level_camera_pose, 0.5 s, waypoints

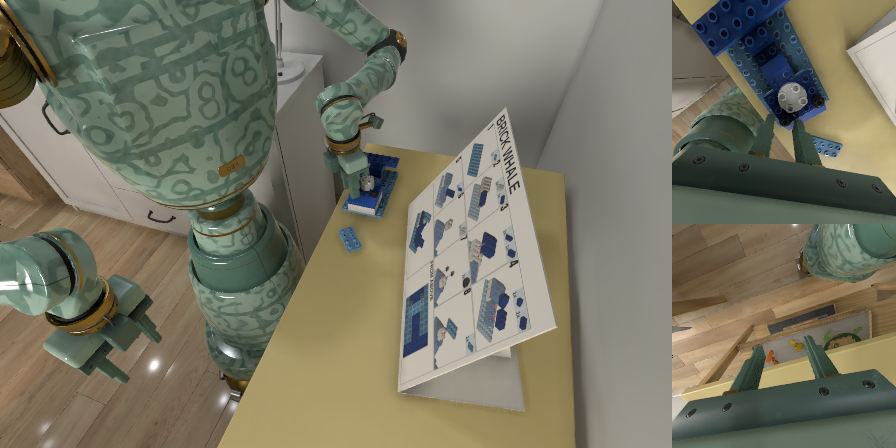R -325 517 233, 0 100 -1, 43 1 90, 55. L -7 589 641, 7 100 3, 42 0 -91, 26. Base. Camera 646, -5 74 67, 100 7 0
R419629308500600499543501590055 L498647410507600503542500409026 B500500500

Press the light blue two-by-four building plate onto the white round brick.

L497639406507600504541501409026 B500500501
